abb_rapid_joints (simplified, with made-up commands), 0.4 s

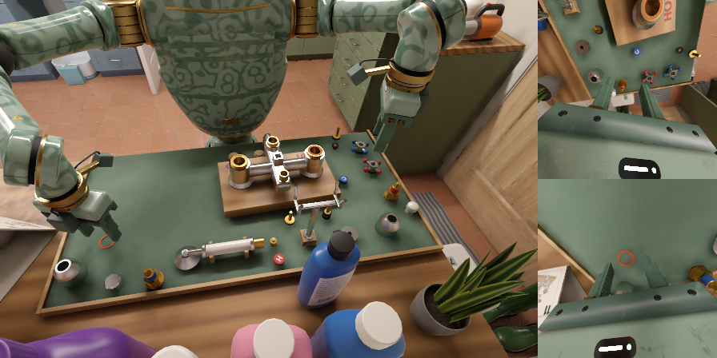R joints 111 45 -109 84 -110 95 -152, 565 -291 941, 0 1 -100, 34 94 1, 51. L joints 118 49 -92 92 -122 127 -116, 518 285 1082, 0 0 -100, -91 41 0, 44. Torso joints 280. Base. Camera 892 -19 1440, -63 13 -76, 17 98 3
T_ROB_R: MoveAbsJ [110.8,44.6,-108.7,83.8,-109.5,95.5,-151.7], v10, fine, tool0;
T_ROB_R: g_MoveTo 50.6;
T_ROB_L: MoveAbsJ [118.1,49.3,-92.2,92.1,-122.2,126.6,-115.5], v10, fine, tool0;
T_ROB_L: g_MoveTo 43.6;
Set_torso [280.0];
Set_base [0.0,0.0,0.0];

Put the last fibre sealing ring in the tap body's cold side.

T_ROB_R: MoveAbsJ [107.6,44.8,-108.7,83.4,-110.0,92.1,-150.4], v80, fine, tool0;
Set_base [0.1,0.0,0.0];
